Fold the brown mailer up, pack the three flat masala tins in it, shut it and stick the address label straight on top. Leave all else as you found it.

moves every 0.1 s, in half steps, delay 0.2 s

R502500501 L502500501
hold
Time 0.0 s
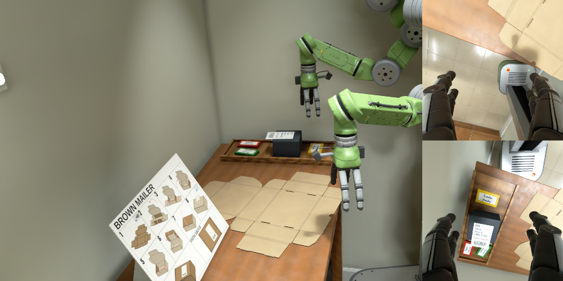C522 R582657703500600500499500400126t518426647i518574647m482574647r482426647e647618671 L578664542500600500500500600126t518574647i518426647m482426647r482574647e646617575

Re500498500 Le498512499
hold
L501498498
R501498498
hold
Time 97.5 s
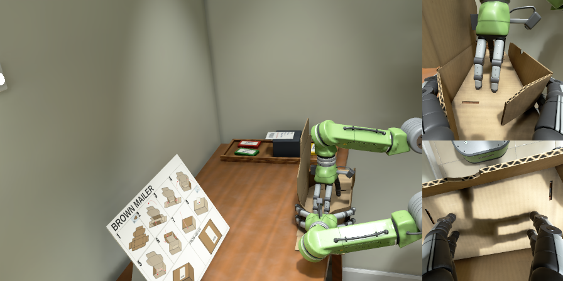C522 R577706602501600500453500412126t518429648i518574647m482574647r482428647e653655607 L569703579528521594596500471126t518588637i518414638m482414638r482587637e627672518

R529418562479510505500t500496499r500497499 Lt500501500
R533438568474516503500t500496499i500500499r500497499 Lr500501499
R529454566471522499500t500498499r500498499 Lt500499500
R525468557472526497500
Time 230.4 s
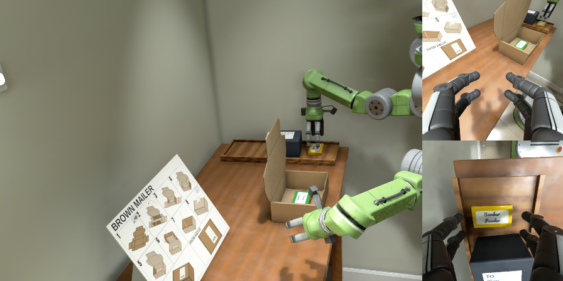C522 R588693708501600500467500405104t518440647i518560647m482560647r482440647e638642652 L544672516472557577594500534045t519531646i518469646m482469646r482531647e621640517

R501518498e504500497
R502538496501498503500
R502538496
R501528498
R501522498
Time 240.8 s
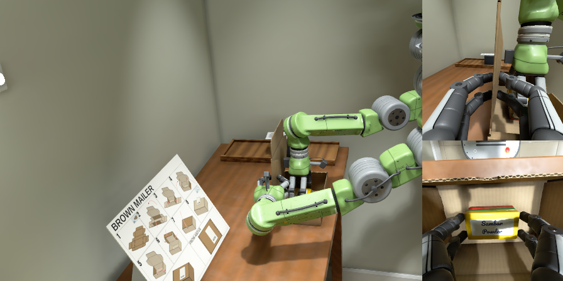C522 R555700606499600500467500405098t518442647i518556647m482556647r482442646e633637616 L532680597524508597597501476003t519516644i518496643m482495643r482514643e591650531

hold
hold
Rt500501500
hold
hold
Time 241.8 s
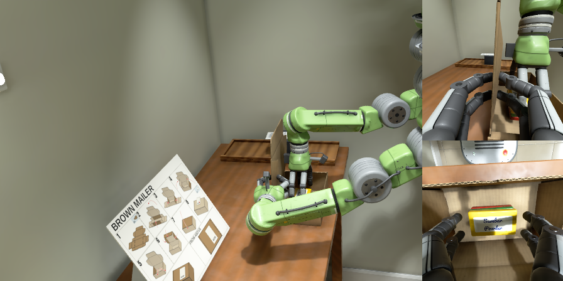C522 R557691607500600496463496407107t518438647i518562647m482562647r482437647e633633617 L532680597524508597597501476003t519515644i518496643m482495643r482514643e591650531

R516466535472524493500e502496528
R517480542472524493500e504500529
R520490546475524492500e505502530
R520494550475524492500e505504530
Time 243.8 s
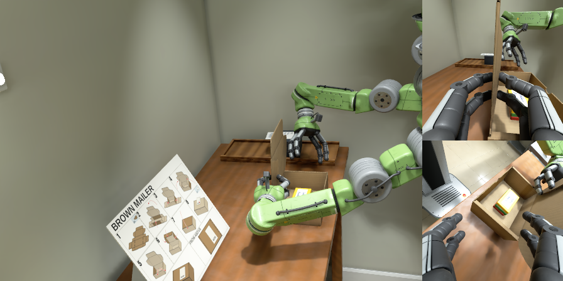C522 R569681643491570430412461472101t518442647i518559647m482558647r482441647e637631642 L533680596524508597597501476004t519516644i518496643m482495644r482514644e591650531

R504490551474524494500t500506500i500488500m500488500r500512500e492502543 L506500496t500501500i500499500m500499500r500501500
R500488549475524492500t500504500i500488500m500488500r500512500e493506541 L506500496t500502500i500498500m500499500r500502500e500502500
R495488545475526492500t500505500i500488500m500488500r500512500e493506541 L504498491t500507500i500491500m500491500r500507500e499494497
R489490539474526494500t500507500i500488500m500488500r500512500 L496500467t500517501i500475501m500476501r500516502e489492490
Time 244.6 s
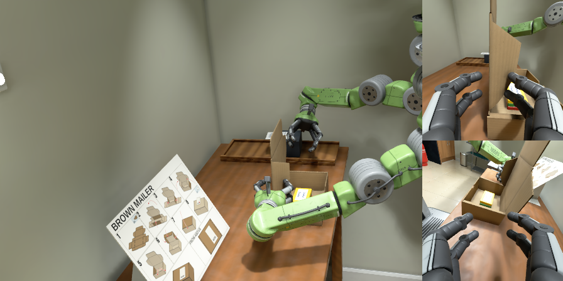C522 R565676662468541414407471521058t518461647i518534647m482534647r482465647e633631659 L531681586523508597597501476057t519539646i518466646m482466646r482536646e589649527

R459494511476524495500t500501500i500498500m500498500r500502500 L490498439497502501500t500495501r500494501
R461496507479522494500t500502500i500498500m500498500r500502500 L514486462487506504500t500496500r500495500
R464496504480520495500i500504501m500505501r500496501 L538474483479510507500
R469496504480520495500m500503500 L549470491473510509500
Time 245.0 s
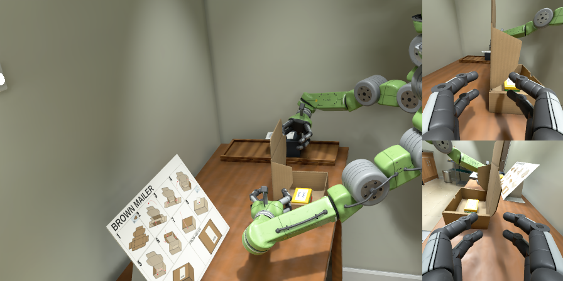C522 R555675665455527415411481541046t518467646i518528646m482528646r482472646e631632663 L530680574525513596597501475052t519534647i518467646m482467647r482534647e587646522

R468494506480520495500 L549470491473510509500
R464496504482520496500 L548470493474512507500
R462498504482520496500 L547472492474512507500
R465498503480520495500 L547472492474512507500
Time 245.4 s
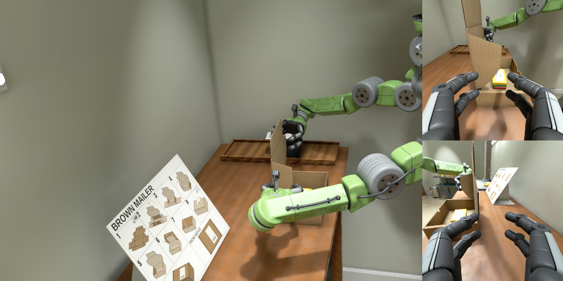C522 R548674666445518418416491554045t518469646i518530647m482531646r482470647e630634663 L539675572529531591595501469050t519533646i518467646m482467647r482533647e595644523

R470496503482518496500 L544474493477512506500
R484496501 L529484496487508504500
R496498500498504499500
hold
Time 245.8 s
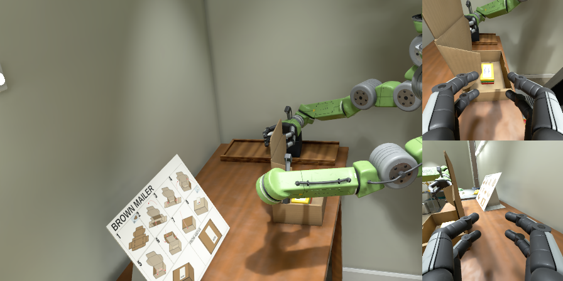C522 R540673667436509424424502565045t518469646i518530647m482531646r482470647e628635663 L549670570533549581592500462050t519533646i518467646m482467647r482533647e605638525

L500498500
R504498497
hold
L504498497
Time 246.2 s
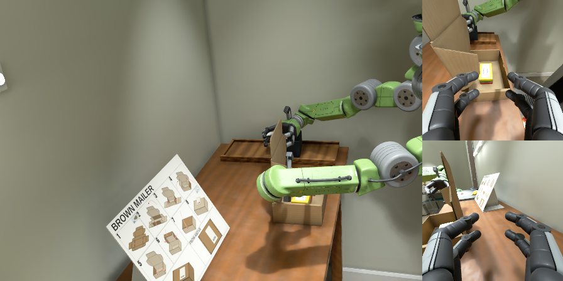C522 R540674667435510425425503566045t518469646i518530647m482531646r482470647e628636662 L548670570534549581592500461050t519533646i518467646m482467647r482533647e604637525

hold
hold
L506502501499502502500m500501500
L533520505491512504500t500494500i500506500m500506500r500494500
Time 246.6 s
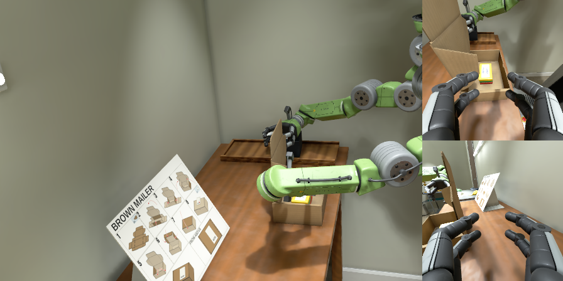C522 R540674667435510425425502566045t518469646i518530647m482531646r482470647e629636662 L549670570534549581592500461050t519533646i518467646m482467647r482533647e604637525

L562540515482522509500t500489500i500512500m500512500r500488500
L574544526478526513500t500488500i500512500m500512500r500488500
L572536540477526515500t500496500i500506499m500506499r500494499
L558518567474520516500t500488496i500518494m500519494r500481494
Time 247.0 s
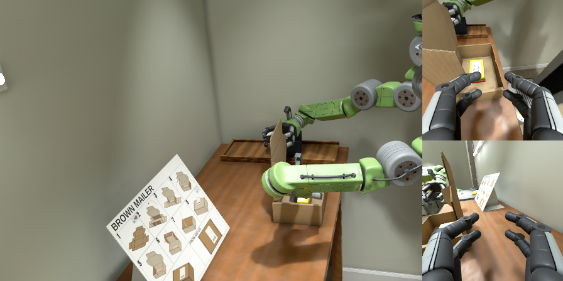C522 R540674667435510425424502566045t518469646i518530647m482531646r482470647e628636662 L558676572540557572587500451035t519526646i518474647m482474647r482526647e609638527

L545504589473512518500t500498499i500503499m500503499r500497499
L530500600473504518500t500490497i500513496m500514496r500487496
L516504602475496519500t500504502i500493503m500493503r500507503
R501498498 L489516589479484516500
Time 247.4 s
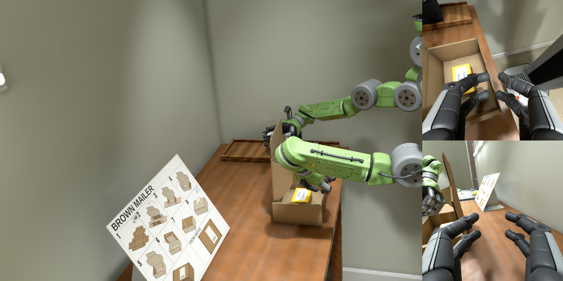C522 R540674667435510425425502566045t518469646i518530647m482531646r482470647e628636662 L570681591538577551580500440014t519516644i518486644m482487644r482514644e618644533

L468528569483472512500
L461532550487466509500
L466532537487464507500
L473530518490464506500
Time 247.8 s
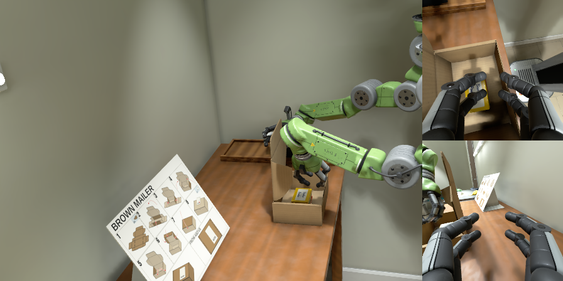C522 R540674667435510425425503566045t518469646i518530647m482531646r482470647e628636662 L564687607523587543589499455024t519520646i518480646m482481647r482519646e614648539

L479530505491462504500
L483530503492462503500
R501498494500498500500 L483526503494464504500
R496496478501488503500 L491516500496478503500
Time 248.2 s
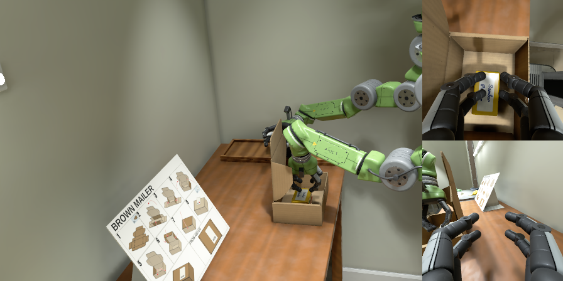C522 R540674667435510425425502566045t518469646i518530647m482531646r482470647e629636662 L559694610509591540598499481024t519520646i518480646m482480647r482520646e615650540

R489496459500478504500 L497514496497492501500
R484498452501474503500 Lm500497501
R488498452503476504500e472488506 L500512496r500500501e500520500
R505498458503482504500
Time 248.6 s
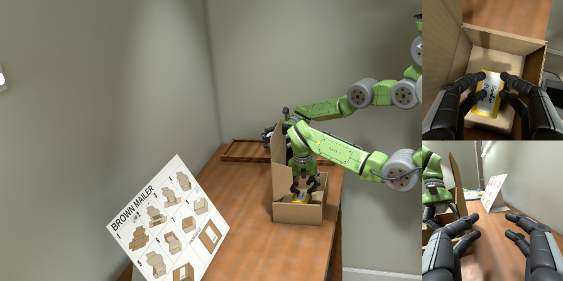C522 R539673660446508416416501555045t518469646i518530647m482531646r482470647e622633664 L558694610503592539600500491024t519520646i518480646m482482646r482520646e616651541

R527498464502488501500 Lm500496501
R539498471500494500500
R546500471r500498500 Lm500495502r500499502
R539498466
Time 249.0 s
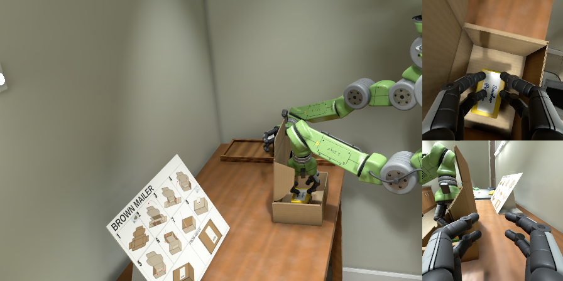C522 R543673652454509412411498546045t518469646i518530647m482531646r482472646e624635660 L557694610504592539600500491024t519520646i518480646m482482646r482521646e616653541

R534500459499498502500r500496500 Lm500495502
R526500453501498507500r500495500
R519502454503500513500r500494501
R509500469502500510500r500497501 Lm500495502
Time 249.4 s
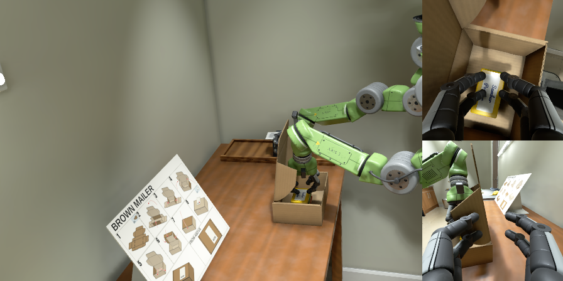C522 R550673646454508412411497546044t518471646i518530647m482531646r482471646e630637654 L558694610503592539600500491024t519520646i518480646m482481646r482520646e616653541

Rt500495501r500500501
R500500496t500494502r500502500
Rt500493502
hold
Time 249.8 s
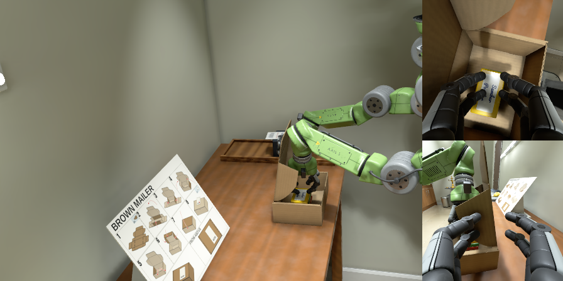C522 R552673641453507412412492546042t518472646i518530647m482531646r482468647e634639649 L558694610503592539600500491024t519520646i518480646m482481646r482519646e616653541

Rt500494501 Lm500494502
Lr500501502
hold
hold
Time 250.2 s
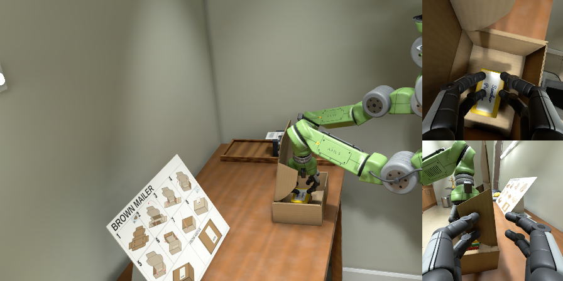C522 R552673641454507412411492546046t518468647i518530647m482531646r482469647e634639649 L558694610503592539600500491024t519520646i518480646m482481646r482519647e616653541

hold
R488500487501500498500t500504500i500495500m500496500r500505500e499508493
R482500478500500496500t500505500m500495500r500506500 Lr500502501
R480502472500500496500t500505500i500494500r500506500
R479500474500502496500t500505500i500494500m500495500r500506500
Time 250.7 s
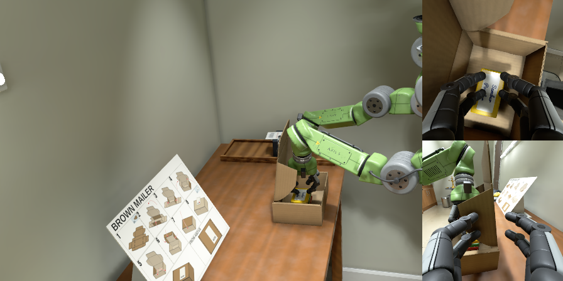C522 R552673640454507412411493546045t518468647i518530647m482530646r482470647e634639649 L558694610503592539600500491024t519520646i518480646m482480647r482519647e615653541

R479500476t500505500i500494500m500495500r500506500
R479500479501500498500t500505500i500494500r500506500
R481500479t500505500i500494500m500495500r500502500 Lr500502501
R482498482t500505500i500494500m500496500r500499500
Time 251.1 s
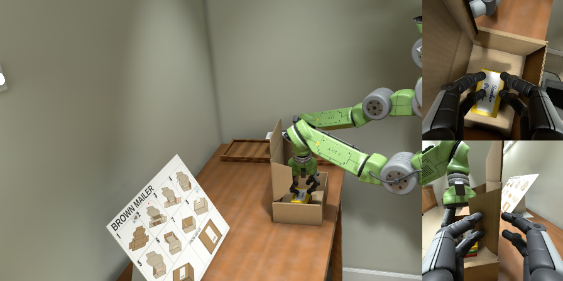C522 R547673635454508412411496546031t519476647i518522647m482524646r482477647e633640647 L557694610503592539600500491024t519520646i518480646m482480647r482520647e615653541

R486498484500498500500t500505500i500494500m500496500
R494500486500494500500t500499500i500494500m500496500 Lm500494501r500502501
R498500486500494500500t500498500i500499499m500496500
R500498487502494501500i500500499m500496500
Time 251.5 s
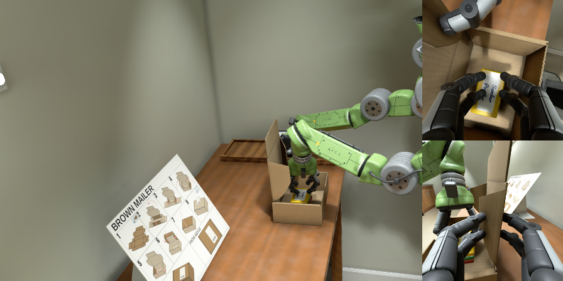C522 R544673631456508411410496544017t519482647i518516647m482519646r482478647e630640646 L557694610503592539600500491024t519520646i518480646m482480647r482520647e615653541

R501500485502492501500m500496500
R498500486500492500500m500496500
R498500490m500495500
Rt500505499i500493498m500494498r500508498 Lm500495502
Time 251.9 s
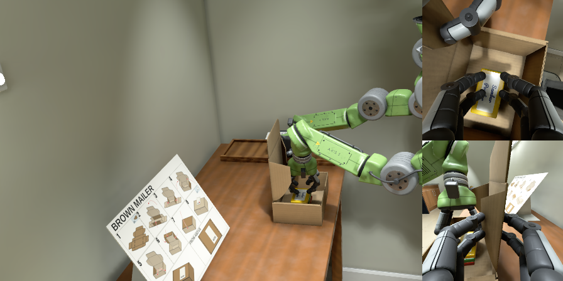C522 R544674628461508408408495539021t519479647i518516647m482515646r482478647e628639646 L557694610503592539600500491024t519520646i518480646m482480646r482520646e615653541

Rt500516494i500478490m500480490r500523491
Rt500525488i500466481m500468480r500535482
Rt500524487i500468480m500467478r500532482 Lr500503502
Rt500520489i500473483m500470480r500527485
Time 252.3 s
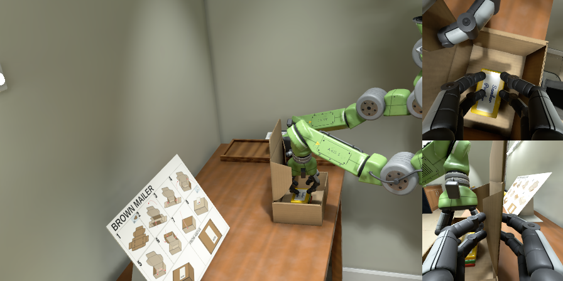C522 R544674628462508408408496538005t519486645i518507644m482508644r482488644e627639646 L557694610503592539600500491024t519520646i518480646m482480646r482520646e616653541

Rr500526486
Lm500495502
L503506495501500498500t500503501i500496501m500491502r500506502
L508470488504502488500t500509500i500491500m500484501r500514501
Re503508499 L515426483509502478500t500510500i500490500m500482501r500517501e491482500
L513396487513496473500m500493499r500508499
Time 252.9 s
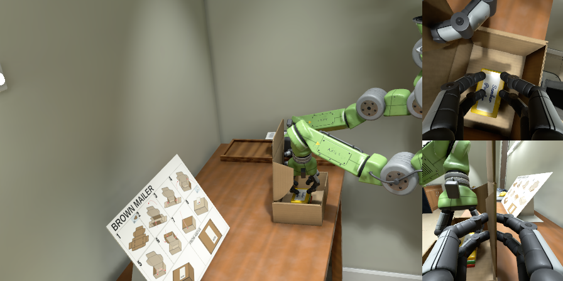C522 R544674627462508408408495538003t519488644i518507643m482507644r482489643e627639646 L558694610505592539600499491028t519522647i518478647m482476647r482522647e615652541

Re504512497 L510388489514492471500m500502499r500500499
L508388493517490471500
Re503512499 L507392495517490471500e487460498
L507394495517490471500m500502500
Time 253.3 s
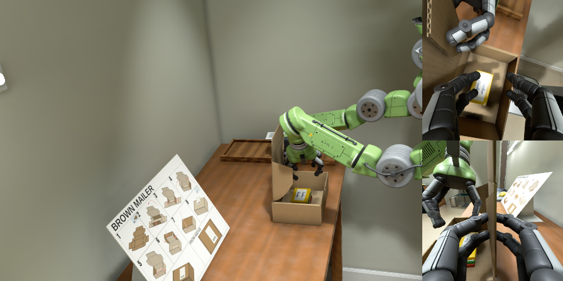C522 R544674628462509408408496538003t519488644i518507643m482507644r482488643e628641646 L561671608520585549598480494045t519531646i518470647m482467647r482532647e611641540

Re504510497 L504392496517490471500e471452499
L500392496517488471500e469462500
Re503510499 L492398498515488470500e461468503
L470406505513488469500e444468510
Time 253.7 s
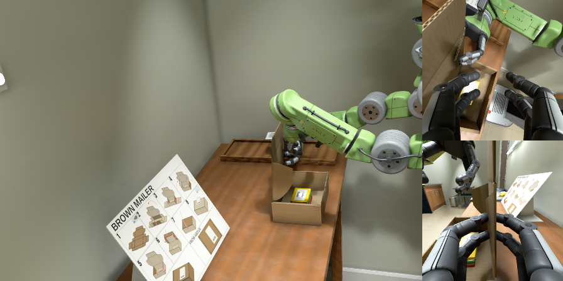C522 R544674628462509408408496538003t519488644i518507643m482507644r482488643e629643645 L562651608531574560593463498045t519531646i518470647m482469647r482531647e607634540

Re504512497 L447416512513488469500e428460513
R503498499502500501500 L428426518511488470500e420456516
Re500502500 L419436520508488470500e421448514
L419442520510488471500
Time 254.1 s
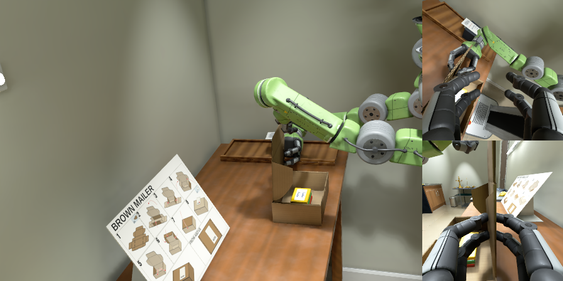C522 R544674628462509408408495538003t519488644i518507643m482507644r482488643e630645645 L554628610542557571580440501045t519531646i518470647m482469647r482531647e591624542

L423454520510486471500
L443500521509486469500
L466552523510488467500
L487590522511488470500
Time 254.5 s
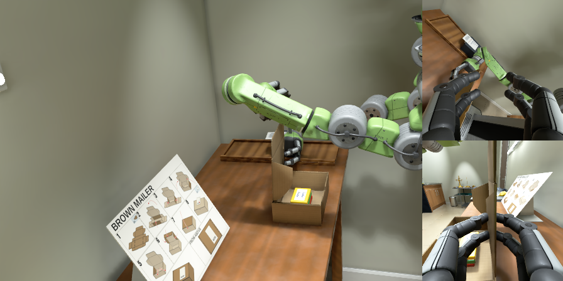C522 R544674628462509408408495538003t519488644i518507643m482507644r482488643e630645645 L536616615547542578564423503045t519531646i518470647m482469647r482531647e576615545

L496604522511488470500e504572500
R504500497 L500610522509490469500
L499604520508492470500
L501562512506494483500
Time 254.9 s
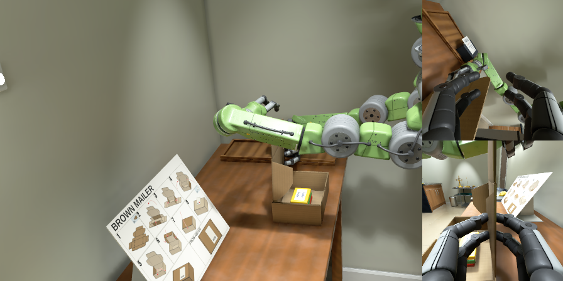C522 R544674628462509408408495538003t519488644i518507643m482507644r482488643e630646645 L533632619549526583545411501045t519531646i518470647m482469647r482531647e576624545

hold
hold
L504498497
hold
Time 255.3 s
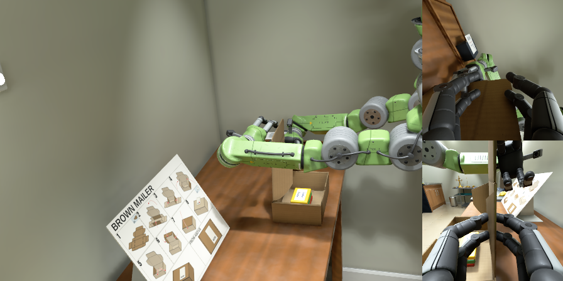C522 R544674628462509408408495538003t519488644i518507643m482507644r482488643e630647644 L532646622549515586532405499046t519531646i518470647m482469647r482531647e576631545

hold
hold
L501500498
hold
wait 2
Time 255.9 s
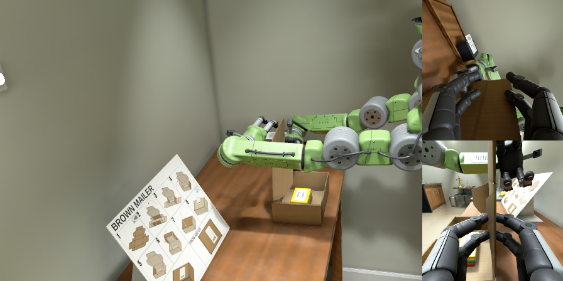C522 R544674628462509408408495538003t519488644i518507643m482507644r482488643e630647644 L532646622548516586532405499046t519531646i518470647m482469647r482531647e576631545

L506498496
L509498496503500499500
L511500496
Ri500474484m500470479r500526486 L511500496502502501500
L515496496504504506500
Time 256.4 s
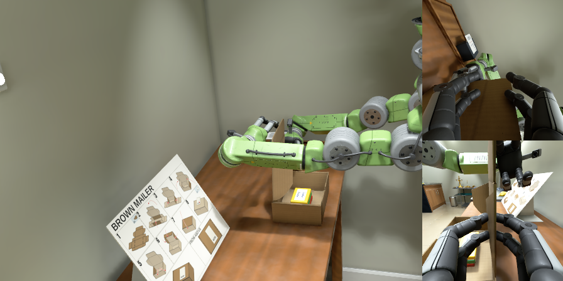C522 R544674628462509408408495538003t519488644i518507643m482507644r482488643e630647644 L533646622548515586532405498046t519531646i518470647m482469647r482531647e577632545

L519496494505504512500
L521496495506504514500
L521496495505506516500
L523496494506506519500
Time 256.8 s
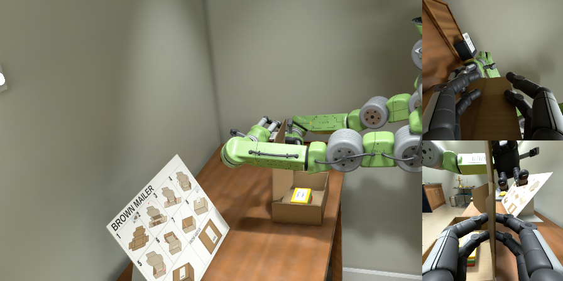C522 R544674628462509408408495538003t519487644i518506643m482507644r482488643e630647644 L536646621549515586537407495046t519531646i518470647m482469647r482530647e580634544

Rt500521489i500476486 L526498493507506521500r500501500
L529500492506506523500
Ri500478487r500525487 L529500492508506524500r500502500
L526502493508508524500r500503500
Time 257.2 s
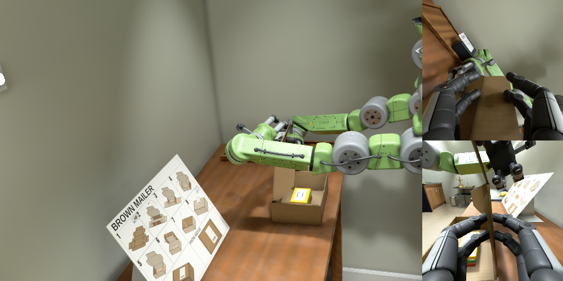C522 R545674627462509408407494537003t518485644i518504643m482507644r482489643e630647644 L540645620550518585548413490046t519531646i518470647m482469647r482529646e583635544

L523502494509508527500r500505501
L523504494509508527500r500506501
Ri500480488 L523506494507508526500r500507501
R496496503499502497500 L520506496507506526500m500501499
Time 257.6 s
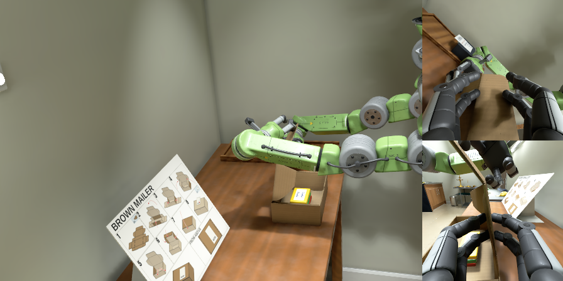C522 R545674627463509408407494537003t518484644i518503643m482507644r482489643e630647644 L546645619550523583565426481046t519531646i518470647m482469647r482527646e588638542

Rt501525488i500482489 L515506496507504526500m500502499r500507501
R495496502 L514508498504504527500r500507501
L514508498503504526500m500503500
L512512499500504522500
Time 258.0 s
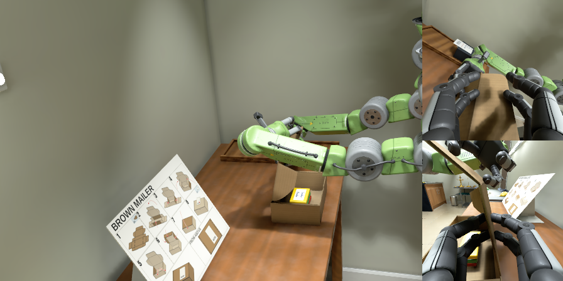C522 R545674627463509408407493537003t518483644i518503643m482507644r482489643e630647645 L549646618548529583578442475046t519531646i518470647m482468646r482529646e592641542

L509516500499504520500m500504500r500506502
L507518499497504519500
L507522499496504518500
L504526502493504510500
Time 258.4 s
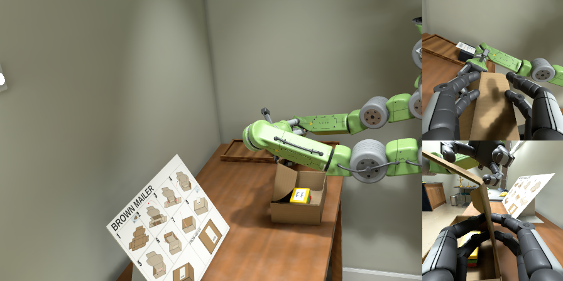C522 R545674627463509408407493537003t518483644i518503643m482508644r482489643e630647645 L550647618544535582586456473046t519531646i518470647m482469646r482532646e593642541

Ri500483490r500524488 L498530504491504500500r500501500
L496528504491502496500r500499500
L496528504491502496500r500497499
Rt500525487r500524487 L494526504492502494500m500505500r500494499
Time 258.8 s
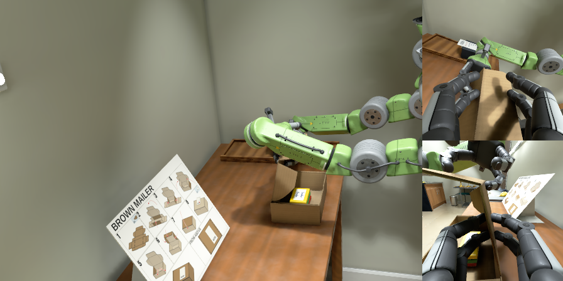C522 R545674627463509408407493537003t518484644i518503643m482508644r482489643e630647645 L550650618543542580588462472046t519531646i518470647m482468646r482537648e593642542

L489524504493500492500m500506500r500492499
L487522503494500490500r500489499
Ri500480488m500468478 L489520504494500490500m500506500r500488499
L495514502r500486498
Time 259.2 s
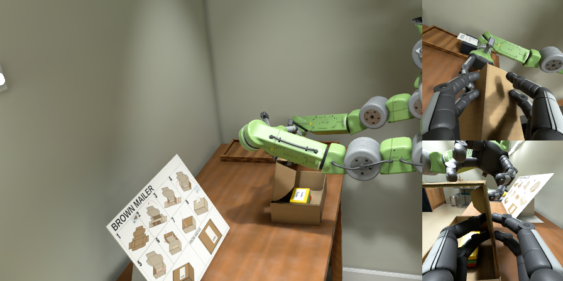C522 R544674627462509408407494537003t518485644i518504643m482508644r482489644e630647645 L548654619546544577586458472046t519531646i518470647m482468647r482539647e590640544

Lr500485498e492508503
L503506499498500499500r500484498
Lr500484497
Lr500484497
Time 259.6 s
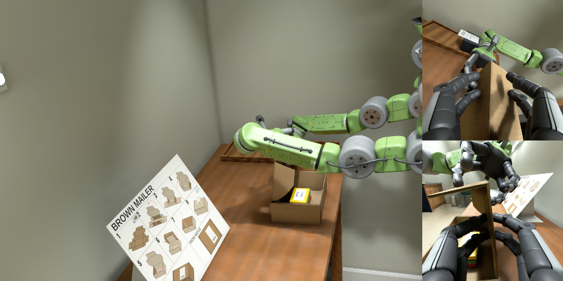C522 R544674627462509408407494537003t518486644i518505643m482508644r482489644e630647645 L546656620548544576584454473046t519531646i518470647m482470647r482536647e587640545

Lr500485497
Lr500486497
Lr500486497
Lm500503499
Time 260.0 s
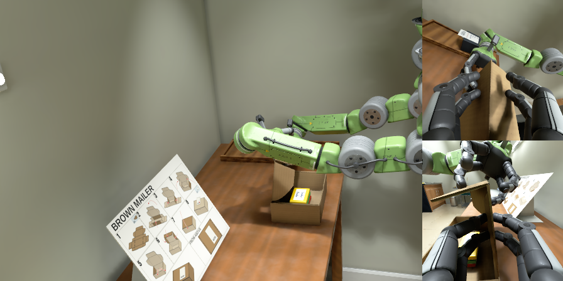C522 R544674628462509408407494537003t518486644i518505643m482508644r482489644e630647645 L546656620548544576584454473046t519531646i518470647m482470647r482532647e587639545

hold
hold
hold
R504498500t501518491i499484491m499475484r499519491 Lt500498500i500502500m500501500r500494499
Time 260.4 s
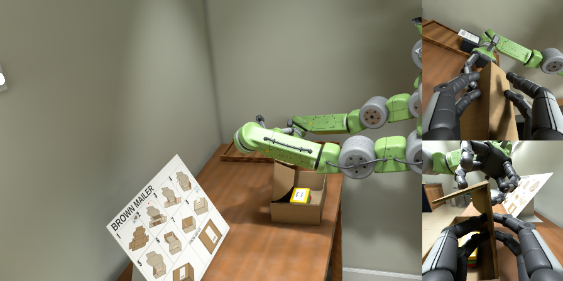C522 R544674628462509408407494537003t518486644i518505644m482508644r482489644e630647645 L546656620548544576584454473046t519531646i518470647m482470646r482530647e587640545

R507498499t500506498i500494498m500491496r500507498 Lt500495499i500507499m500507499r500491498
R509498500t500499500i500500501m500501500r500499500 Lt500489497i500517495m500516496r500483495
R509498500t500498500i500501500 Lt500484495i500524492m500525492r500473491
R509498500t500498500m500500499r500498500 Lt500503501i500495501m500500501r500499500
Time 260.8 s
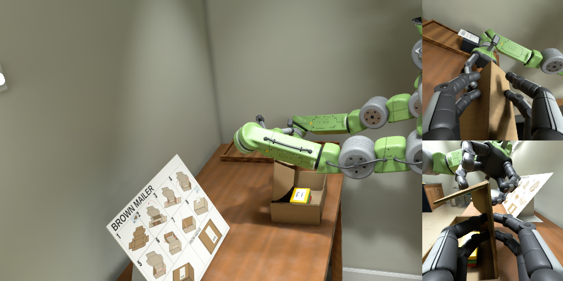C522 R545674628462509408408494538005t518486644i518506644m482509644r482489644e631647644 L546656620548544576584453473038t519527646i518473646m482471646r482530647e587640545

R511498505t500498500i500502499m500501499r500498500 Li500487504m500497501
R517500533t500494500i500508500m500507500r500493500e496488521 Lm500496502r500505502
R526500564t500485501i500522501m500518501r500485501 Lm500497501r500502501
R529498580t500480501i500524502m500522501r500483502 Lm500499500
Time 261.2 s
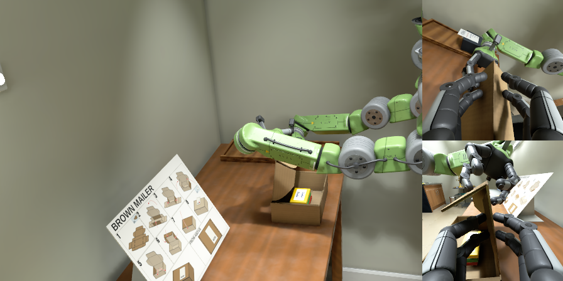C522 R546674629462509408408495538011t518481645i518509644m482513645r482486644e632646646 L546657620548544576584453473035t519527646i518475646m482473646r482529646e587639545

R529500580t500485501i500517502m500516501r500487502 Lr500498500
R529498580t500496501m500507501e491492549 Lr500496500e497498501
R528498574503500499500t500504501r500497501e494484548 L505502498501500503500r500495500
R523494556512502499500i500501500r500498500 L519508494504500515500r500494500
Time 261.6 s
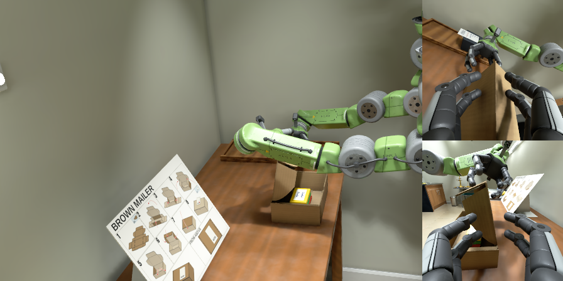C522 R552674646462509408408495538053t518462646i518531646m482532646r482470646e630643656 L546657620549544575584453473041t519528646i518472646m482471647r482532647e587639545

R516488539521502497500 L535512488509500527500
R514488530528502494500 L545516487511500532500r500493499
R515486528530502495500 L545518487512500535500
R512488529528502494500 L542522488512500535500r500494499
